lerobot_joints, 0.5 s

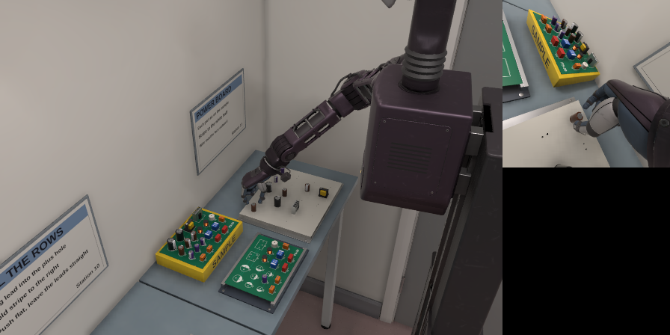R joints 36 57 -79 84 43 -19 26, 455 -264 855, -1 0 -100, 92 40 -1, 15, tips 13 20 105, 12 59 106, 6 36 62, -8 33 55, -18 32 50. Torso joints 839. Base. Camera 63 790 1792, 28 -76 -59, -94 -33 -3
{"j1.pos": 36.4, "j2.pos": 56.8, "j3.pos": -78.9, "j4.pos": 84.3, "j5.pos": 42.8, "j6.pos": -18.8, "j7.pos": 26.5, "grip.pos": 19, "thumb_x.pos": 12.8, "thumb_y.pos": 19.8, "thumb_z.pos": 104.6, "index_x.pos": 12.3, "index_y.pos": 58.8, "index_z.pos": 105.5, "middle_x.pos": 5.6, "middle_y.pos": 36.5, "middle_z.pos": 61.8, "ring_x.pos": -8.3, "ring_y.pos": 33.3, "ring_z.pos": 55.4, "little_x.pos": -17.5, "little_y.pos": 32.5, "little_z.pos": 50.1, "t1.pos": 838.6, "forward.pos": 0.0, "left.pos": 0.0, "turn_left.pos": 0.0}

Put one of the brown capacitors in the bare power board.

{"j1.pos": 34.4, "j2.pos": 54.8, "j3.pos": -77.3, "j4.pos": 81.0, "j5.pos": 40.4, "j6.pos": -17.9, "j7.pos": 27.8, "grip.pos": 19, "thumb_x.pos": 12.7, "thumb_y.pos": 19.9, "thumb_z.pos": 104.6, "index_x.pos": 12.2, "index_y.pos": 58.5, "index_z.pos": 105.5, "middle_x.pos": 5.6, "middle_y.pos": 36.6, "middle_z.pos": 62.0, "ring_x.pos": -8.3, "ring_y.pos": 33.3, "ring_z.pos": 55.4, "little_x.pos": -18.2, "little_y.pos": 32.5, "little_z.pos": 49.5, "t1.pos": 838.6, "forward.pos": 0.0, "left.pos": 0.0, "turn_left.pos": 0.0}
